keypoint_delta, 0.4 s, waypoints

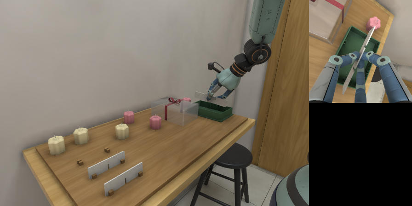R 246 217 766, -44 79 43, 71 1 71, 0, tips 0 -9 147, 6 4 146, -6 4 146. Base. Camera 1086, 0 30 95, 100 0 0

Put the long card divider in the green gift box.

R506512507494500492493501493t500513493i492490493m508489493 B500500500
